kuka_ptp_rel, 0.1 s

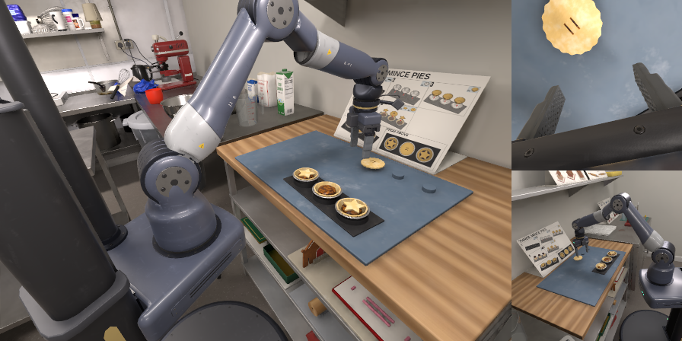R joints 27 49 62 0 69 24, 554 -256 89, -1 1 -100, -78 -63 1, 79. Torso joints 517. Base. Camera -183 -424 437, 68 54 -49, 58 -81 -9

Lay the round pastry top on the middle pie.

PTP_REL {A1 0.19, A2 2.58, A3 -4.81, A4 -0.23, A5 1.99, A6 0.61}
